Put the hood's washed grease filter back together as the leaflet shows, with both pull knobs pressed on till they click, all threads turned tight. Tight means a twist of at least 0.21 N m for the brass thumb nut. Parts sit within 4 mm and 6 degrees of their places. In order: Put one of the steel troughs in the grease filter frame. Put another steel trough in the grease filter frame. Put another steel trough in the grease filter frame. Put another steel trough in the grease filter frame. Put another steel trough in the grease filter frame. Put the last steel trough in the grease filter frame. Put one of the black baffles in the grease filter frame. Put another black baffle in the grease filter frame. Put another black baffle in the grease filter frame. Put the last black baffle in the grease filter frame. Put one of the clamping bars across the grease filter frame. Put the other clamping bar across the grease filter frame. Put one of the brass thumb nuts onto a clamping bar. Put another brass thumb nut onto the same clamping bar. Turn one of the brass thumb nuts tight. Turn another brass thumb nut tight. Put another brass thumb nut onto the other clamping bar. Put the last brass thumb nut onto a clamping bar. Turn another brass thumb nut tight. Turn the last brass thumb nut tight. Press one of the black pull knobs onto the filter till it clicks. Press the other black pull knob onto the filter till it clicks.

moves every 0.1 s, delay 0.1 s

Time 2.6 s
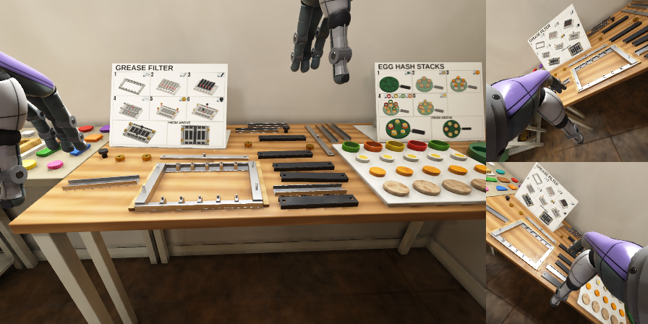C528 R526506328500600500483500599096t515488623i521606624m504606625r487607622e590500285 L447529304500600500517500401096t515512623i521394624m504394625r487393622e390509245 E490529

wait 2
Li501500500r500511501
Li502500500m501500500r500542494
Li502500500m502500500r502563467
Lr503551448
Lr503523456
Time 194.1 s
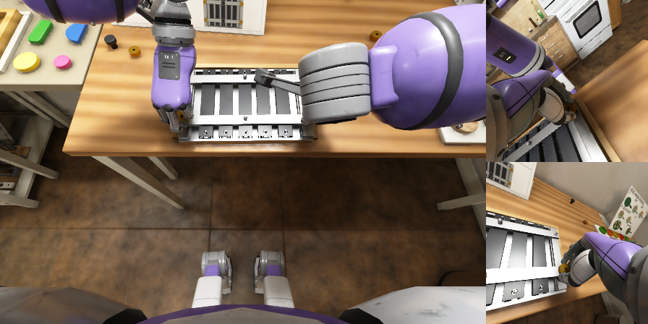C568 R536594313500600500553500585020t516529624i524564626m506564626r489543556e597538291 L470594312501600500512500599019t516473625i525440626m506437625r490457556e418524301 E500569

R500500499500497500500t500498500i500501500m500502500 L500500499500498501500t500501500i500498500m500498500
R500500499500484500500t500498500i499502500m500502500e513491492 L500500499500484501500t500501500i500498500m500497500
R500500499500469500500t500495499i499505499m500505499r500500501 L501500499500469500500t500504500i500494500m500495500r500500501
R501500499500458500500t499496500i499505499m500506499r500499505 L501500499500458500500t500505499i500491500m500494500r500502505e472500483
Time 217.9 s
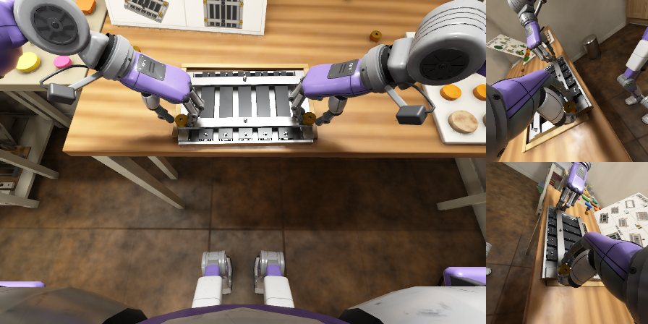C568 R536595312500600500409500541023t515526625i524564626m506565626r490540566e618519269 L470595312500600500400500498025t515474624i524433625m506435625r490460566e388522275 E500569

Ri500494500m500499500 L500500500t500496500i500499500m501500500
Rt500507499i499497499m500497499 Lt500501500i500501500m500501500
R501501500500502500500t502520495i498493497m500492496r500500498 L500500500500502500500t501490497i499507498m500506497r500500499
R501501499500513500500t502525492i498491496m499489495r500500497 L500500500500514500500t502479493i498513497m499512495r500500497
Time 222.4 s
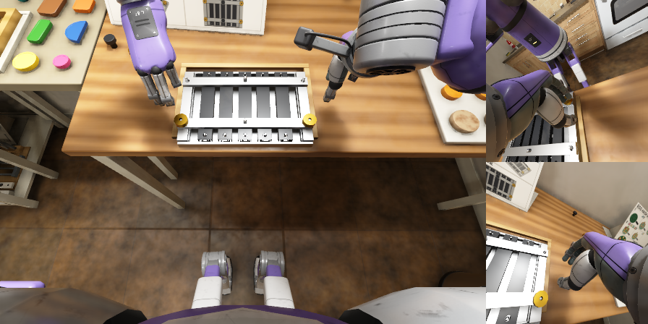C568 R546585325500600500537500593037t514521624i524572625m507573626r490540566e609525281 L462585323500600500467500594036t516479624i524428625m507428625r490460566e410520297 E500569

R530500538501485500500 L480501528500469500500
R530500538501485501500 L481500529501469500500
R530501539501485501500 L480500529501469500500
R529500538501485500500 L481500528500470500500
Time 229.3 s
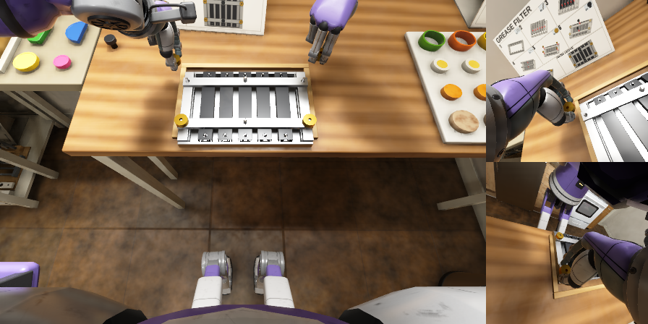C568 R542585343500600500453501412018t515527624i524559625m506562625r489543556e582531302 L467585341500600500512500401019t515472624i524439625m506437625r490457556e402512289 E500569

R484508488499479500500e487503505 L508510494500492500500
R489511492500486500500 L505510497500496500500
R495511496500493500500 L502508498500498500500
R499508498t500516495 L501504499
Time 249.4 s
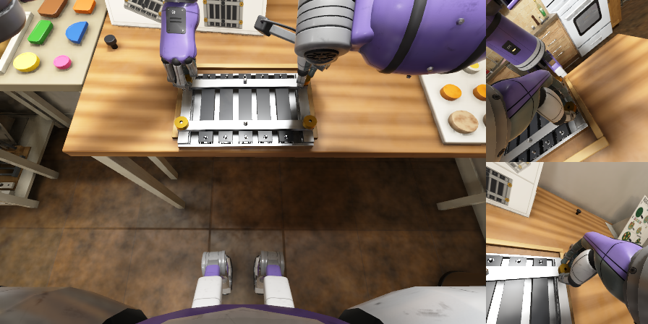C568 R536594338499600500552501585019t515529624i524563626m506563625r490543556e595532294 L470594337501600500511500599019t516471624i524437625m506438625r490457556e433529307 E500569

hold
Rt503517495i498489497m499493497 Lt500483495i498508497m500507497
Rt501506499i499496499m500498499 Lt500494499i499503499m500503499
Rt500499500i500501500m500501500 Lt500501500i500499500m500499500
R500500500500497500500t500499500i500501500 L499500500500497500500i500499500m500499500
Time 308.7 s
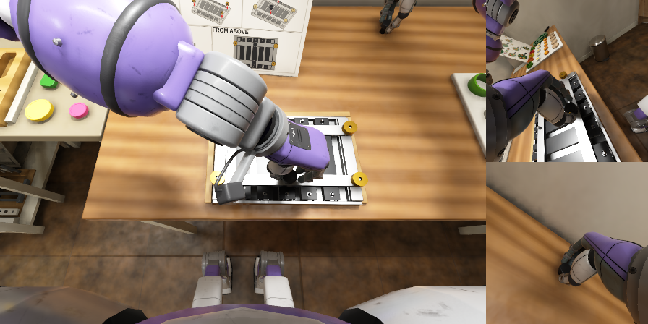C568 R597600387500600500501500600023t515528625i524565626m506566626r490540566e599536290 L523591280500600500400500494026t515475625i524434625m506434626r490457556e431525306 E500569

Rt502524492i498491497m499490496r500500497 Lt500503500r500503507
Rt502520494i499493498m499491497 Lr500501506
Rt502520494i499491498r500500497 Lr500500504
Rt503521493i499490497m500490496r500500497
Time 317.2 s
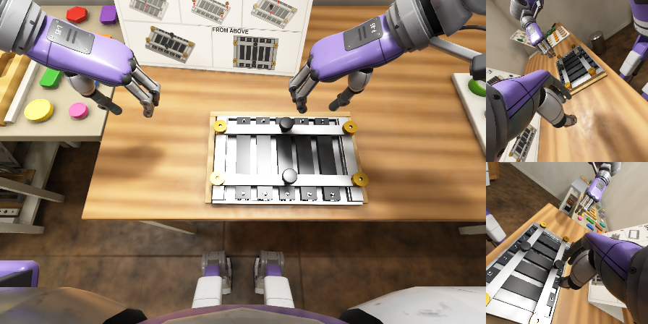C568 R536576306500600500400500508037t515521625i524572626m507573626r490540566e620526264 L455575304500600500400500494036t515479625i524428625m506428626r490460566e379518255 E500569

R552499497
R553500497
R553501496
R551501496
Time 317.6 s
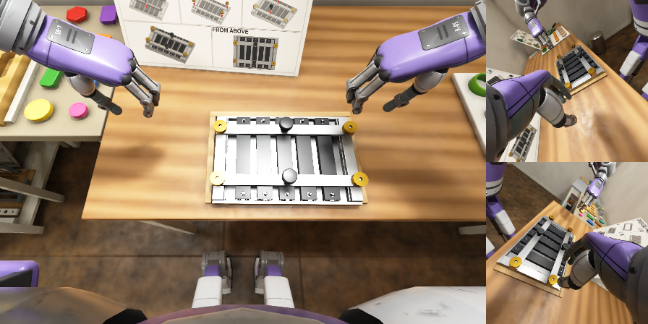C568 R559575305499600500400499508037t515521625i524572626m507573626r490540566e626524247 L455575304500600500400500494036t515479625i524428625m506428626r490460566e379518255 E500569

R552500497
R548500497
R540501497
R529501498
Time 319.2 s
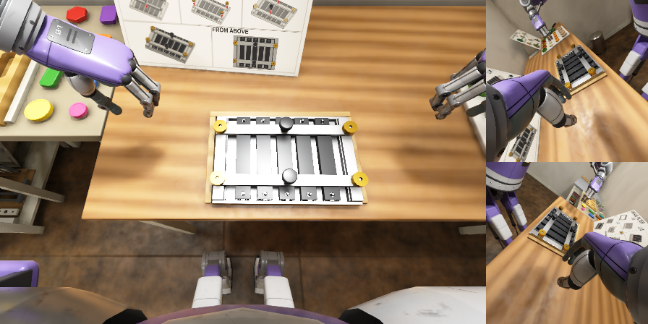C568 R591575302500600500400500508037t515521625i524572626m507573626r490540566e628521233 L455575304500600500400500494036t515479625i524428625m506428626r490460566e379518255 E500569

done
